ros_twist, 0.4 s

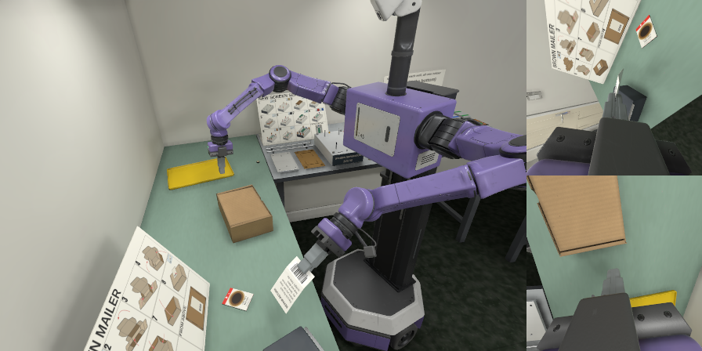R 621 -340 958, 11 6 -99, 99 -11 11, 0. L 627 302 995, 82 2 -57, -57 -1 -82, 0. Base. Camera 902 715 1555, -35 -78 -51, -89 45 -7

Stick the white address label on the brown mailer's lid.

right_twist: {linear: {x: 0.000, y: 0.000, z: 0.000}, angular: {x: 0.00, y: 0.00, z: 0.00}}
right_gripper: {position: 0.000}
left_twist: {linear: {x: -0.006, y: -0.276, z: -0.005}, angular: {x: 0.01, y: 0.00, z: -0.08}}
left_gripper: {position: 0.000}
cmd_vel: {linear: {x: 0.000, y: 0.000}, angular: {z: 0.000}}
